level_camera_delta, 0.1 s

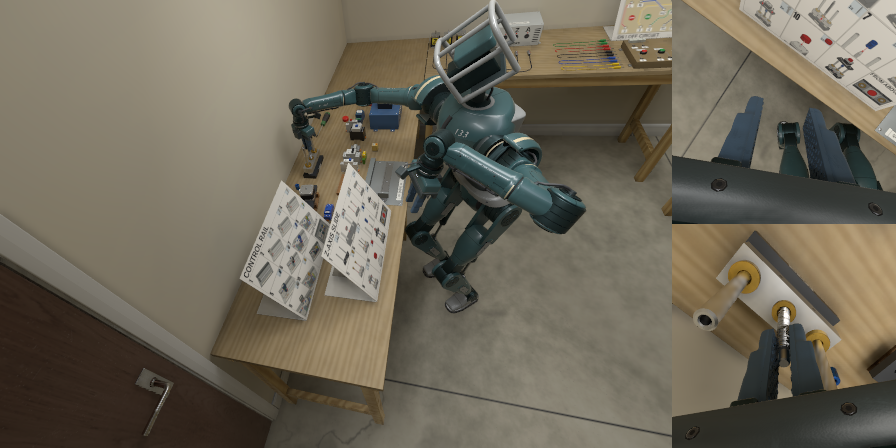R -286 961 1279, 0 100 0, 70 0 -71, 11. L 107 752 670, -30 95 -5, -17 0 99, 35. Base. Camera 1912, -12 76 63, 99 16 0

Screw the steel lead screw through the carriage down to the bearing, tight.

R500500500500516500498 L500500500 B500500500
